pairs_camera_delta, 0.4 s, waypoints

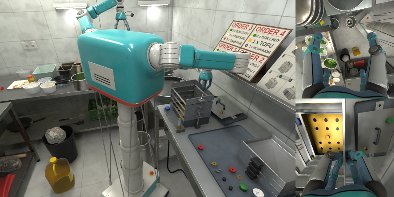R 383 -69 1134, 2 86 51, 86 25 -45, 2, tips 0 -7 122, 8 0 122, 0 8 123, -8 0 123. L -202 -541 1312, 2 86 52, 76 32 -56, 126, tips 0 73 123, 73 0 123, 0 -73 123, -73 0 123. Base. Camera 746, -2 -86 -52

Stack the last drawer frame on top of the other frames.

R: position x=+0 y=+1 z=+1 rotation rx=-0.1 ry=-0.2 rz=+0.8 grip=-2 thumb thumb_x=-1 thumb_y=+28 thumb_z=-23 index index_x=-38 index_y=+0 index_z=-40 middle middle_x=-2 middle_y=-39 middle_z=-41 ring ring_x=+40 ring_y=+0 ring_z=-44 | L: position x=+0 y=+0 z=+0 | base forward=+0 left=+0 turn_left=+0.0
